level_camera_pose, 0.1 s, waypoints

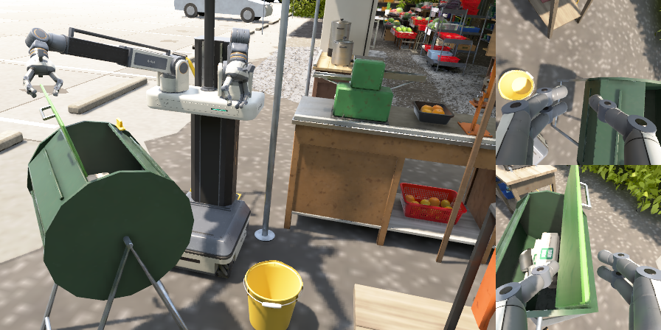R -700 390 1359, 34 62 -70, -85 -12 -52, 49, tips 0 -34 146, 12 33 147, -12 32 147. L -25 392 1357, -3 87 -50, -76 -34 -55, 27, tips 0 23 146, 12 -22 146, -12 -22 146. Camera 1570, 2 42 91, 100 -6 0
R325598590534562430415488448049t500500500i500500500m500500500 L494598589497587450424466445027t500500500i500500500m500500500

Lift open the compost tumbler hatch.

R324594590534563430415488448050i500501500m500501500
